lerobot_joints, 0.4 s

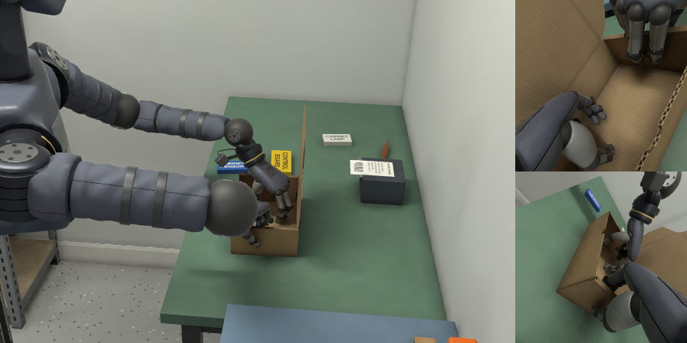R joints 84 15 -121 98 19 -34 58, 514 68 843, 36 -1 -93, 36 92 13, 4, tips 15 37 123, 26 54 126, 6 57 124, -10 43 55, -22 42 51. L joints 37 41 -46 86 64 -53 -18, 577 209 817, 1 0 -100, -72 70 -1, 40, tips 14 -19 123, 23 -74 125, 6 -73 125, -10 -41 61, -21 -40 55. Torso joints 723. Base. Camera 239 -1197 1785, 18 84 -50, 98 -20 2
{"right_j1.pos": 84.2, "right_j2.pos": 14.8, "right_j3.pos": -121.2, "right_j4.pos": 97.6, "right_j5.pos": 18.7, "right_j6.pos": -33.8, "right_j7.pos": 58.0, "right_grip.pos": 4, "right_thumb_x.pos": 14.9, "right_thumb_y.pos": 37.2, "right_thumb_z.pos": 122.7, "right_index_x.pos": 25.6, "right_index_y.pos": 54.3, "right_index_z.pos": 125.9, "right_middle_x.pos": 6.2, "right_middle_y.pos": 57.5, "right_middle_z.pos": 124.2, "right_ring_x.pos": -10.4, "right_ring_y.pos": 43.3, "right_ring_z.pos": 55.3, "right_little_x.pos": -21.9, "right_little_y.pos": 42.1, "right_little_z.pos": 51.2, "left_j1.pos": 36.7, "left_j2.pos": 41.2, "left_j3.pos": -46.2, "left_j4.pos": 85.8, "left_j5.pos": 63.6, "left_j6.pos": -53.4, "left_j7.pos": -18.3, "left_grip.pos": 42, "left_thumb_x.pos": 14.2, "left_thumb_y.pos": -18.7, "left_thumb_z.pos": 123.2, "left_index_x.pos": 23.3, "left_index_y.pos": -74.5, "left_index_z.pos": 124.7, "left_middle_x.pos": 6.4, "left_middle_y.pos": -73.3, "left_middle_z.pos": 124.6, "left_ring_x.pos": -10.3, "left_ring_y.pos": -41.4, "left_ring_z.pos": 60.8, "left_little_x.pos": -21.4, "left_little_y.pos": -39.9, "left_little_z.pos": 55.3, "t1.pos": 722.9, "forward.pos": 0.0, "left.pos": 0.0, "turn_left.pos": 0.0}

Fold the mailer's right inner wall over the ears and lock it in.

{"right_j1.pos": 88.8, "right_j2.pos": 12.0, "right_j3.pos": -123.7, "right_j4.pos": 97.3, "right_j5.pos": 26.5, "right_j6.pos": -34.2, "right_j7.pos": 55.4, "right_grip.pos": 11, "right_thumb_x.pos": 15.5, "right_thumb_y.pos": 32.4, "right_thumb_z.pos": 122.9, "right_index_x.pos": 29.6, "right_index_y.pos": 57.5, "right_index_z.pos": 125.1, "right_middle_x.pos": 7.1, "right_middle_y.pos": 59.9, "right_middle_z.pos": 123.5, "right_ring_x.pos": -9.9, "right_ring_y.pos": 42.7, "right_ring_z.pos": 55.8, "right_little_x.pos": -21.3, "right_little_y.pos": 42.1, "right_little_z.pos": 51.2, "left_j1.pos": 35.9, "left_j2.pos": 40.4, "left_j3.pos": -46.9, "left_j4.pos": 83.7, "left_j5.pos": 63.5, "left_j6.pos": -52.5, "left_j7.pos": -19.8, "left_grip.pos": 26, "left_thumb_x.pos": 15.1, "left_thumb_y.pos": -22.2, "left_thumb_z.pos": 123.5, "left_index_x.pos": 23.9, "left_index_y.pos": -73.8, "left_index_z.pos": 125.6, "left_middle_x.pos": 6.4, "left_middle_y.pos": -73.5, "left_middle_z.pos": 124.6, "left_ring_x.pos": -10.5, "left_ring_y.pos": -41.6, "left_ring_z.pos": 60.6, "left_little_x.pos": -21.0, "left_little_y.pos": -39.8, "left_little_z.pos": 55.2, "t1.pos": 722.3, "forward.pos": 0.0, "left.pos": 0.0, "turn_left.pos": 0.0}
